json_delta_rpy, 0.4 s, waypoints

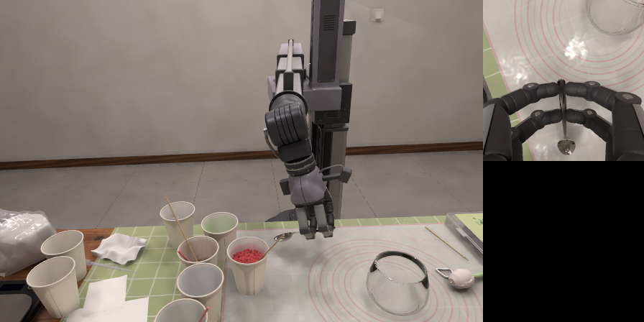R 103 988 61, -30 10 -95, 30 95 0, 4, tips 18 -11 131, 18 9 131, -18 9 130, -18 -9 131. Camera 248 1573 501, 3 -91 -41, -100 -1 -5

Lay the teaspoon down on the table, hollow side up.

{"arm": {"position": {"x": -41.7, "y": 1.1, "z": -12.1}, "rotation": {"roll": -5.4, "pitch": -18.0, "yaw": 0.5}, "grip": 0.00, "thumb": {"thumb_x": 0.0, "thumb_y": 2.7, "thumb_z": -1.5}, "index": {"index_x": 0.0, "index_y": -6.0, "index_z": -3.9}, "middle": {"middle_x": 0.0, "middle_y": -4.1, "middle_z": -2.1}, "ring": {"ring_x": 0.0, "ring_y": 6.9, "ring_z": -4.9}}}
